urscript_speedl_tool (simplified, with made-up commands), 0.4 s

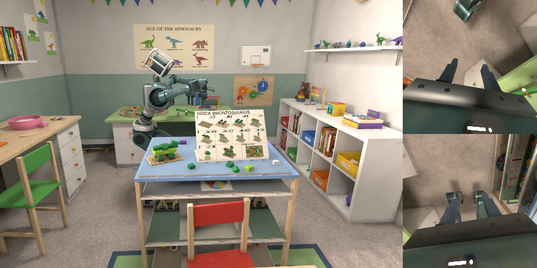R 18 413 2077, 0 100 -2, 19 -2 -98, 54. L -108 453 2391, -1 100 0, -56 0 83, 54. Base. Camera 584, 0 31 95, 100 0 0

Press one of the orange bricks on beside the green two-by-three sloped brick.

right: speedl(in_tool([0.000, 0.000, 0.000, 0.00, 0.00, 0.00]), a=5)
right: rq_move(129)
left: speedl(in_tool([0.000, 0.000, 0.000, 0.00, 0.00, 0.00]), a=5)
left: rq_move(129)
set_base([0.301, 0.041, -0.643])
